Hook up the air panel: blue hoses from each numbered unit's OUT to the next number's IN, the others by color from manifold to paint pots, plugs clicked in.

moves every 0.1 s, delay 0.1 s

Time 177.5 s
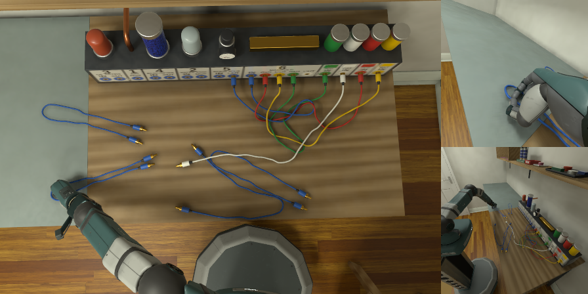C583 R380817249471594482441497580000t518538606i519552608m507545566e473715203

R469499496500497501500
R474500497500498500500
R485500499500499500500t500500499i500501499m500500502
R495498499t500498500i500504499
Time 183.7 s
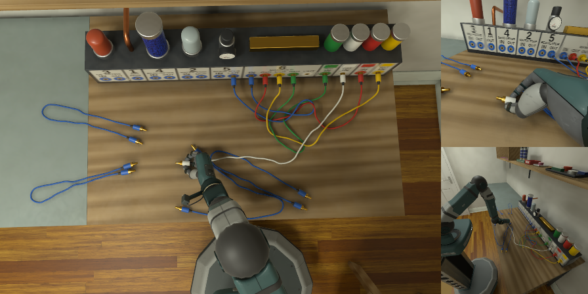C583 R479815276437576518524498597003t516534623i516561625m507544568e513691227

R502503499503508514500t500512496i502486495m500500497
Rt501513496i503485495m500500497
Rt501514496m500500497
R500501500m500501498
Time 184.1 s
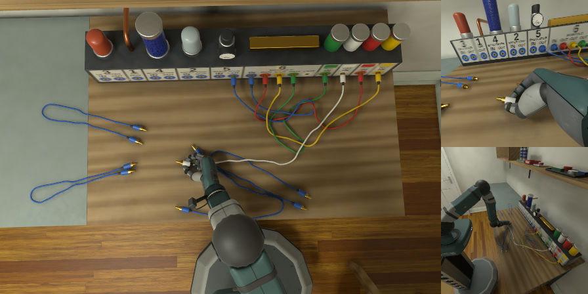C583 R479816276430567524531499595002t516534623i517560624m507544565e512695229

Rm500501498
Rt500514495
R500499500t501516494i502483493
R501488501499501501500t501517494i502482493
R505475503497503501500t501514495i502485494
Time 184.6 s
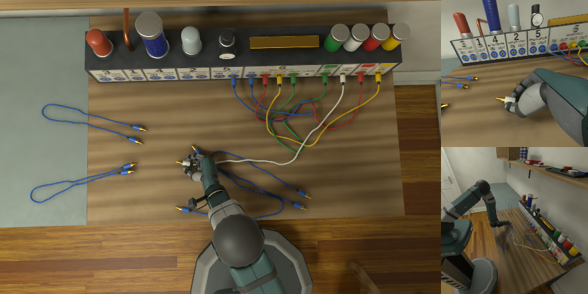C583 R479815276430567524531499595002t516535623i516560624m507545563e513694228

R520466509494508503500t500508497i501491497
R535465517492513504500t500506498i501493498
R547470523490517505500
R554475526489520506500
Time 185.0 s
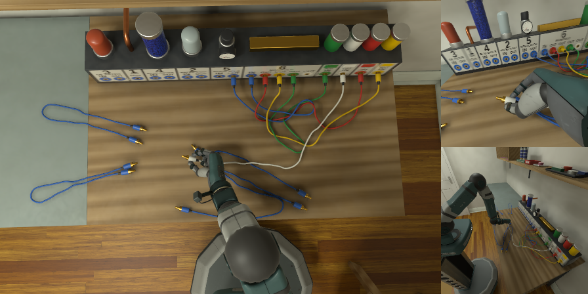C583 R489802281430566527544509590004t516534623i516560624m507545563e523679222

R557478526489521507500t500509497i501491497
R557480527490521506500t501511497i502489496
R559484528490521506500t501513496i502487495
R560488529490521507500t501515495i502485495
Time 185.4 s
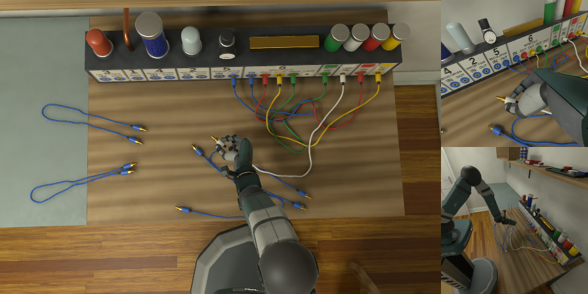C583 R511793292433564538566527571003t516534623i516560624m507545563e536672217

R561493529490522507500t502518494i503483494
R561497529491521507500t502518493i503482493
R561502529491521507500t502519493
R561507529492521507500i503481492
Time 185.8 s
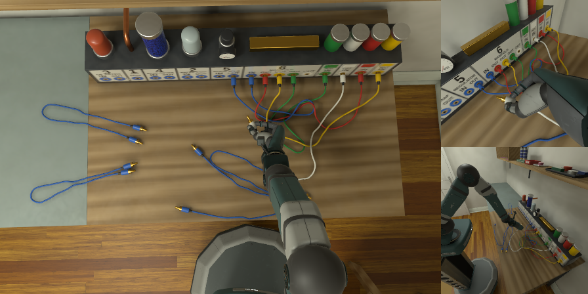C583 R535790304439563548579543544002t516535623i516560624m507545563e546672219

R561511528492520507500
R560514528492520507500
R558515528493519507500
R554516529494517506500
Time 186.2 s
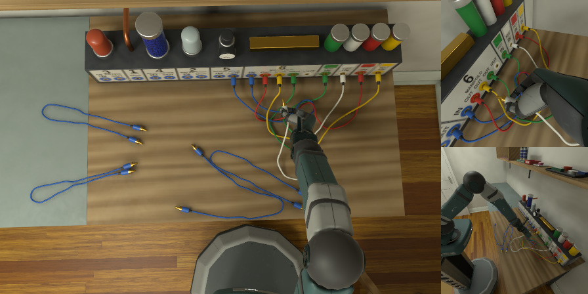C583 R559795317448563557582555514002t516535624i516559624m507545563e556680226

R539519529496512504500
R523521529497507503500
R510520526
R504516520
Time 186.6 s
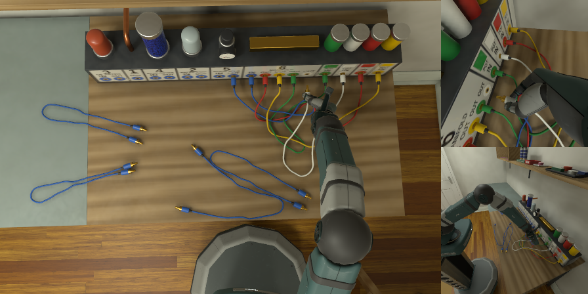C583 R573803329453564561579561498002t516535624i516559624m507545563e561693234

R501509511
Rt501516494i503484494
R500500500500500500500t500509497i502490497
Rt500507498i501493498
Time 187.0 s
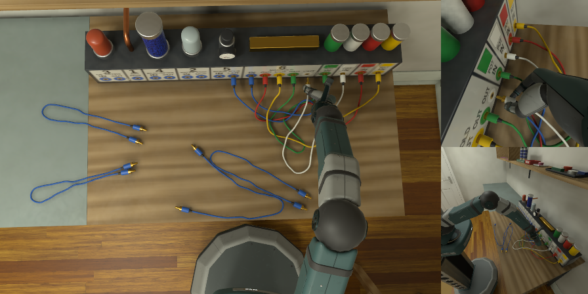C583 R573806333452564561579561498002t516534624i516560624m507545563e561697236

hold
R500500500
R499502504
R499504509
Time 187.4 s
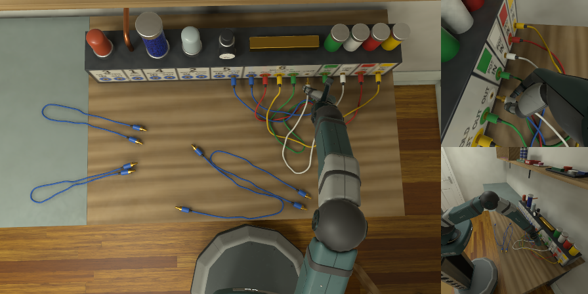C583 R573806333452564561579561498003t516534624i516560625m507545563e561697236

R500503510499500500500
R500500508497499500500
R500498506496499500500
R500497505495499501500
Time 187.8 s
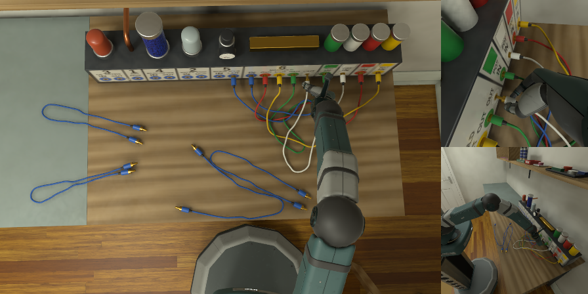C583 R573808337452565558579561497003t516534624i516560625m507545563e561701238

R500496504493499501500
R500496503492498501500t500509498i501491497
R500497504t501511497i502489496
R499498505498499500500t501513496i502487495
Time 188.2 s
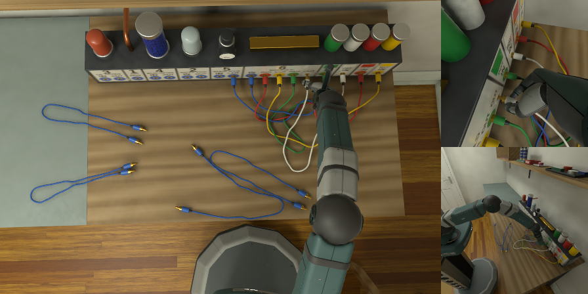C583 R573806338450570551578562492003t516534624i516560625m507545563e561703239

R499498506t502515495i503484494
R499499506t503517494i503483493
R499499507t503519493i503481492
R499499508
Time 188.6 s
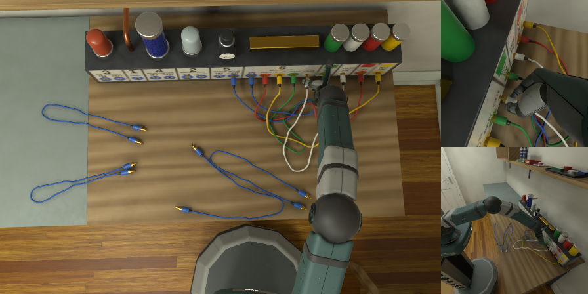C583 R573806339450571550578562492002t514535624i516560624m507545563e561704240

hold
R499500504t504518493
hold
hold
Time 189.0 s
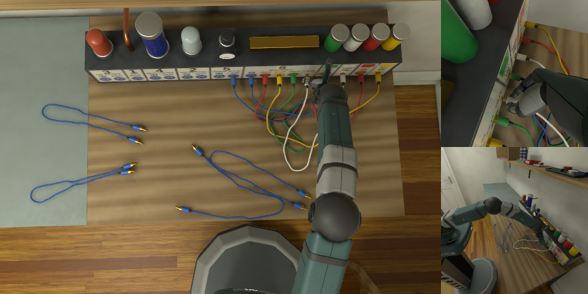C583 R573806340450571550578562492002t514535623i516560624m507545563e561705240

Rt505517494i504481493
R499500502t502508497i501491497
R499500500501501500500t500499500i500501500
R500500496503502500500t499498500i499502500
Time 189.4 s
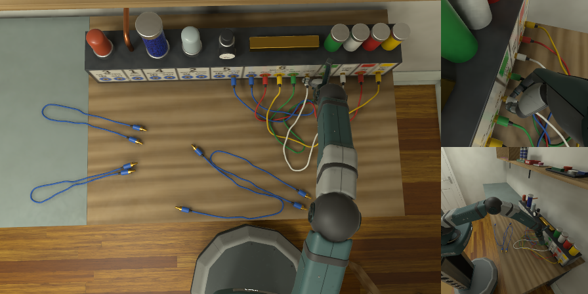C583 R573806340450570550578562492002t514535623i516561625m507545563e561705240

R500501490506505501500t499500500i500499500
R501502483510508501500t500501500
R502502480511509502500
R501502485508506502500
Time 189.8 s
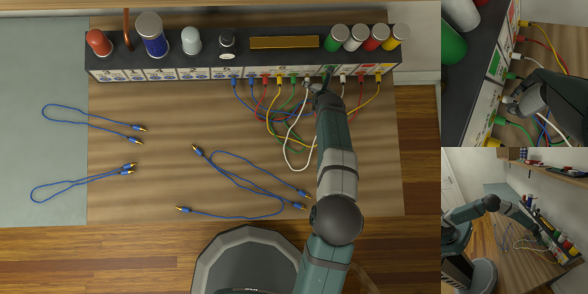C583 R573807335453564561577564492004t514533624i515562625m507545563e561698237

Rt500499500m500500502
Rt501497500i500501500m500497504
Rt501497501m499499507
R500500500500500500500t501502501i500498501m499500510
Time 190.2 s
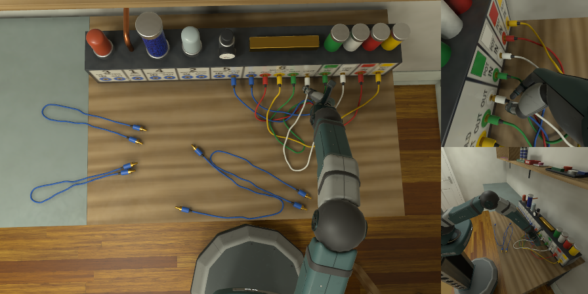C583 R573807333455560566576565492004t514533623i516561625m507543565e561697236

hold
R500501501t500505500i500496500
Rt500505500i500494500
R500500501t500505500i501494500
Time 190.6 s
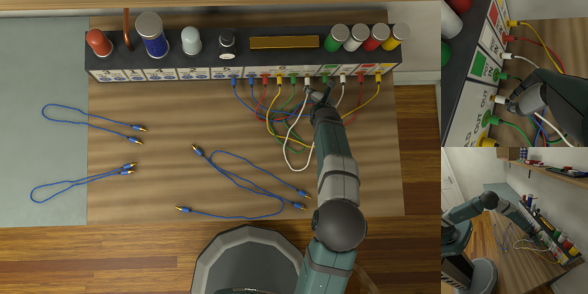C583 R573807333455560566576565492000t515536624i516559626m506544574e561697236

R501499501t501505500i501495500
R501498503t501502499
R500497508t501508497i501490497m500500499
R499497512t502514495i502484494m500500497
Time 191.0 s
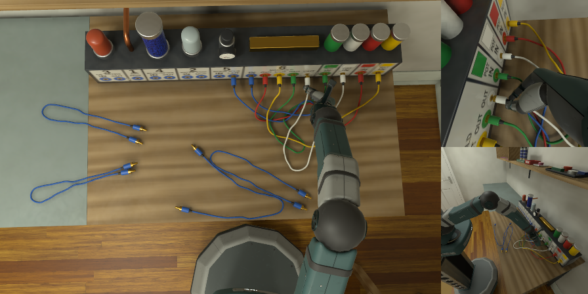C583 R574807334455561566576565492000t514538625i516556626m506544574e561697236

R499496514501500500500t503516495i503482493
R498495516m500500497
R498494518m500500497
R497495520502500500500m500500497
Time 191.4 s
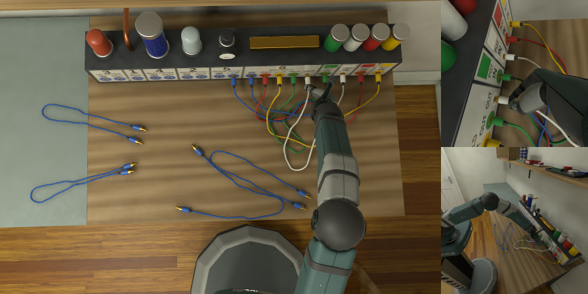C583 R574806336455561565575565491000t510541623i516557627m506544571e561699237

R497497517m500500497
Rt506511497i503482494m500500497
Rt506508498i503485495m500500497
Rt506505499i502488497
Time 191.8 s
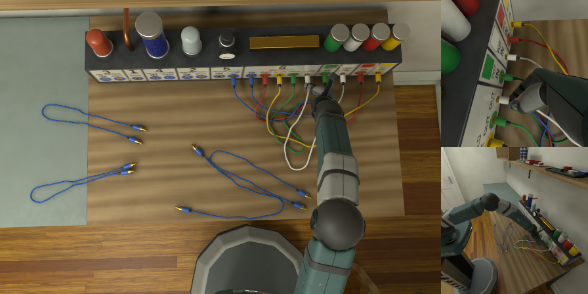C583 R574805337455561565575565491000t510541624i515558627m506544567e561699237

R497497514i502487496m500500499
R498499506t505501499i501491497m500500502
R499500497t504492500i500500498m500501504
R500499493502501500500t503487500i500507498m500500504
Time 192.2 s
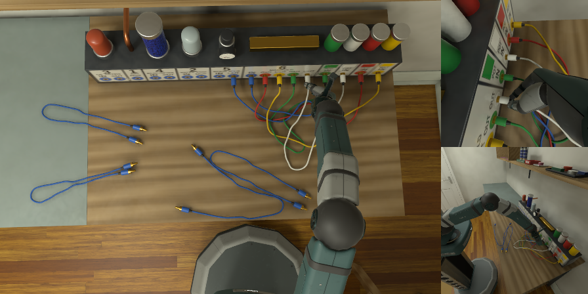C583 R574805337455561565575565491000t512540624i516558627m506544567e561698237

R502496489501501500500t502494501i500502499
R506489486501500499500t501490501i500510500m500500502
R506481484502499498500m500500502
R492477478504493495500m500500502
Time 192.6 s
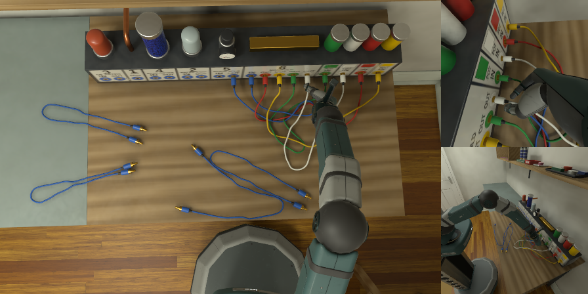C583 R575802332456560567576565492010t515529625i516565625m506544571e561692233

R471477472507487493500m500500502
R455481471508483491500i499500500m500500502
R447485473508481491500
R444489474508480491500
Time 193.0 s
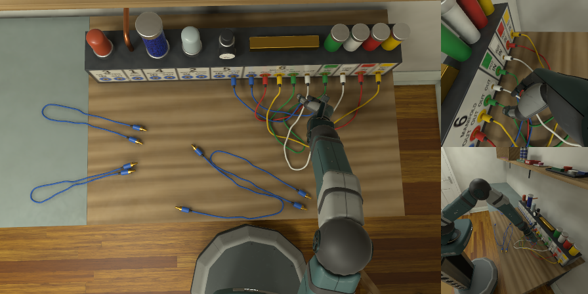C583 R563794321450558564582556513016t515525625i515569626m506544573e555679225

R443491474508480491500m500499501
R442494474508480491500
R441497474509480491500
R441502474510480491500
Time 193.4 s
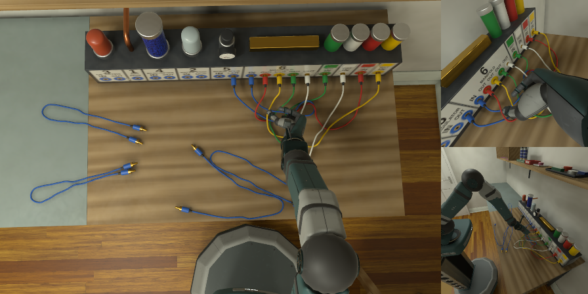C583 R540790309441559555581541542016t515525625i515569626m506543574e546674221

R440506474510480491500
R441510474509480492500
R442513474510480492500
R442515474511480492500
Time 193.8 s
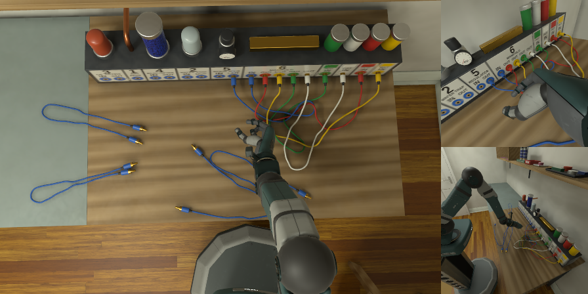C583 R516793298434560545569524569016t515525625i515569626m506543574e535676222

R443517474511480493500
R447520476510482493500
R455523479509485494500
R471525487507490496500
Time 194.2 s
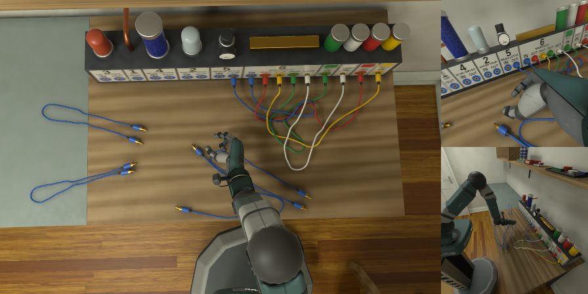C583 R495801288430562536549505587016t515525625i515569626m506543574e523685226

R486524494504495499500
R496515498
R499505499500500500500
hold
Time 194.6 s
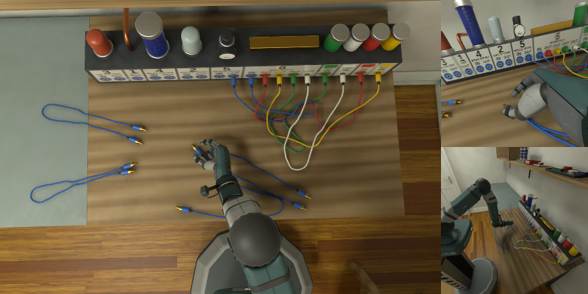C583 R489808286429561535543499590016t515525625i515569626m506543574e520691230

hold
R499508500500500500500
R499516499
R499519499
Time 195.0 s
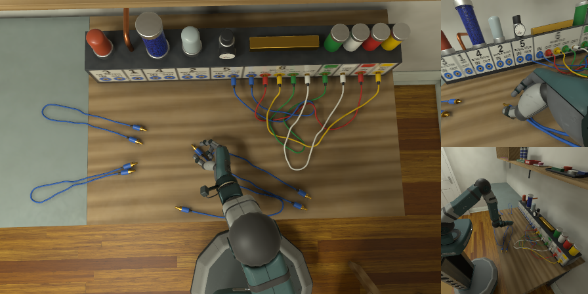C583 R489811285429561534543499590016t515525625i515569626m506543574e519694232

R500516500
R500509500
hold
Rt498500500
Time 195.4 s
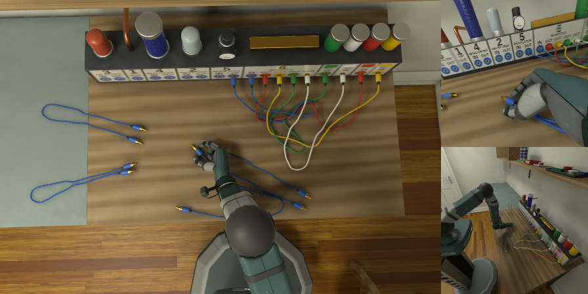C583 R489815285429561534543499590016t516525625i515568626m506543574e518698233

Rt498506500i500495500
hold
Rt499506500i500494500
Rt498507500i500494500
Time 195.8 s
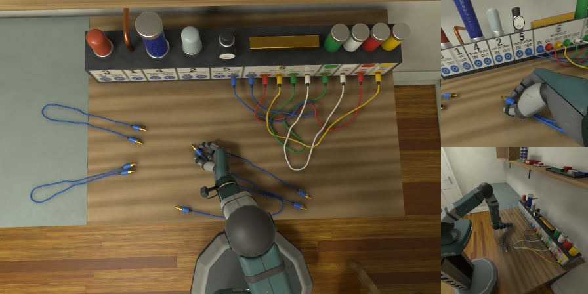C583 R489815285429561534543499590009t517529625i515565626m506543574e518698233

Ri500493499
Rt499506499i501493499
hold
Rt499512496i501489497m500500498
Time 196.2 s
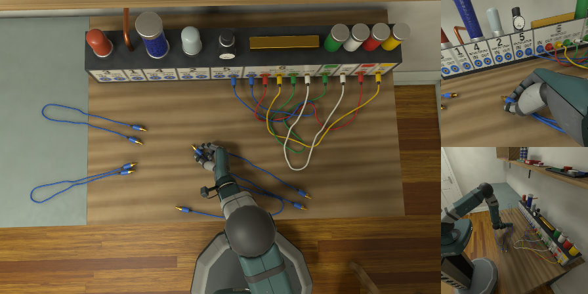C583 R489816285429561534543499590004t517532625i516561626m506543574e518698233

Rt500518494i503483494m500500497
Rt500520493i503481493m500500497
Ri504480492m500500497
Rm500500497
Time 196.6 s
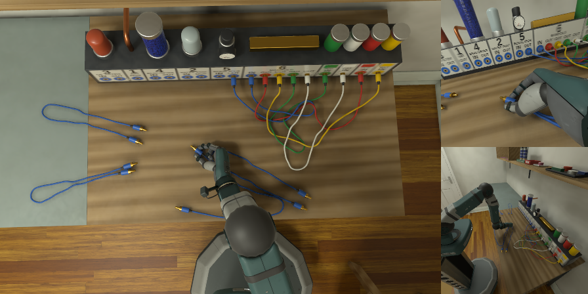C583 R488816285429561534543499590002t517535625i517560626m506543571e518698233

Rm500500497
hold
Rt501519493i500481492m500500497
R501499500t501521492i500479491m500500497
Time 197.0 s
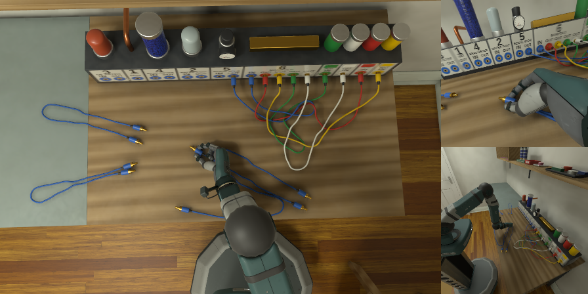C583 R488816285429561534543499590002t517535625i519560626m506543568e518698233

R501489500499501501500t502522492i501478491m500500497
R502478502497503505500t502519493i503481493m500500497
R505470509493509512500t502513496i502487496m500501498
R509469517489515518500t502511497i501489497m500501498
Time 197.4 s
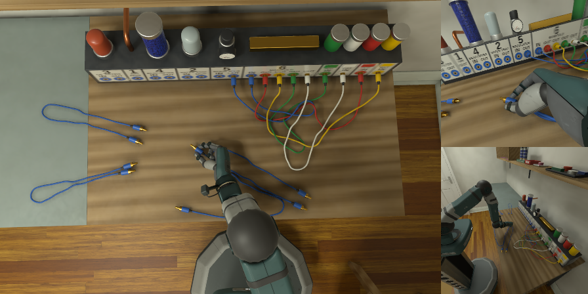C583 R489808287426557536548507587002t516535624i516560626m506544564e520691230

R512473524487518521500i501489496m500501499
R514480526487520522500t502513496i502486495m500501499
R514487527487521523500t503515495i503484494
R514490528487521523500t503518494i503482494
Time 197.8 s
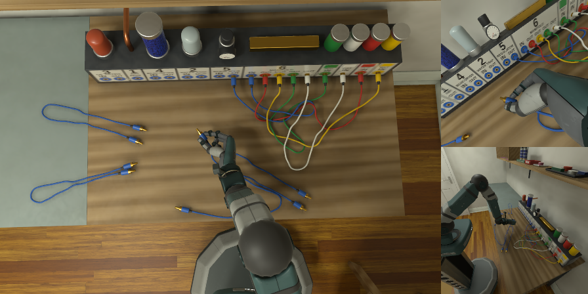C583 R494799297422540548562540568003t516535625i516560626m507545563e525684227

R514493528487521523500t503520493i503480493
R514496527487522522500t503522491i503478491
R514501528487522522500i504477490
R514505528488522522500
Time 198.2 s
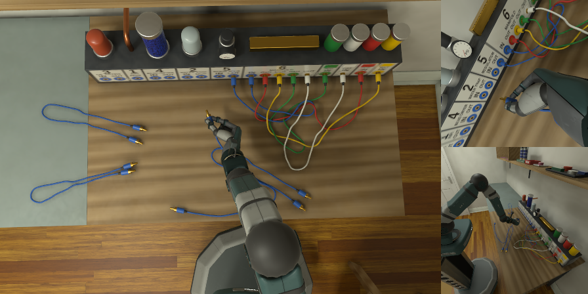C583 R499796309429526565560570538002t516535624i515560626m507545562e527684227

R513509529488523521500
R512511531489522520500
R509515532492517515500t506521492i499477490
R506519531495511509500t509521492
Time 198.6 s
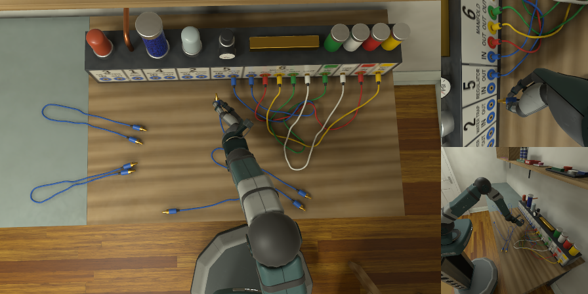C583 R504801323444519581545589510001t513537624i520559626m507545562e528690232

R503518526497506504500
R501515519499503502500
R501508510t505519493i503481492
R501503503t502512496i502487495
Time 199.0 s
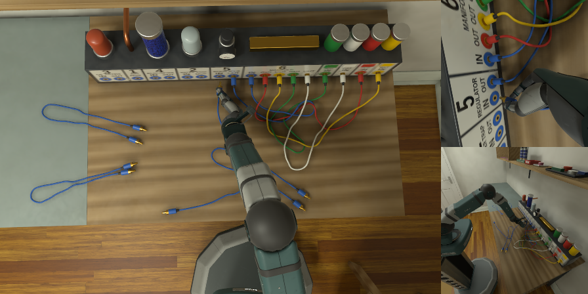C583 R505807331448519583542591505002t519535624i516560626m507545562e528699236

Rt500510497i501490497
hold
hold
Ri502488496
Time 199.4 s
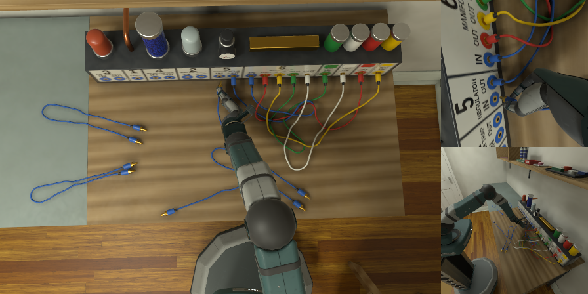C583 R505807331448519583542591505003t519535624i515561626m507545562e528699237

R500500501
R498498505
R496497509
R497498510501499499500
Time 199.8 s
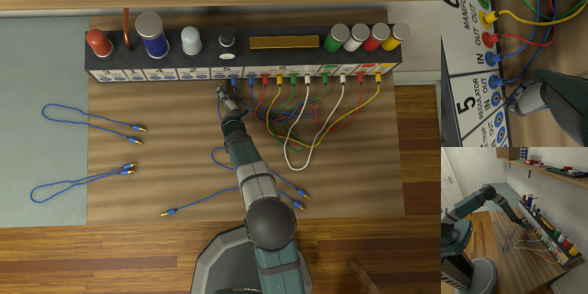C583 R504806333448519583542591505003t519535625i515560626m507545562e528699237

R500499508502497497500
R502501506503495495500
R503501505505493493500t500510497
R503501503507492491500t498511497
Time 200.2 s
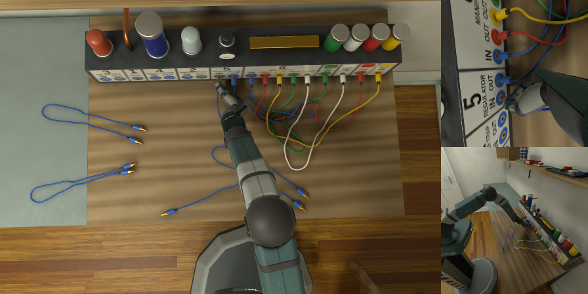C583 R504807336444519581547587512003t518535625i515560626m507545562e528701238

R503501503507491490500t498512496i502488496
R502501504505494493500t499514495i503485495
R500500505t500517494i503483494
R498498506501499499500t501518494i503481493
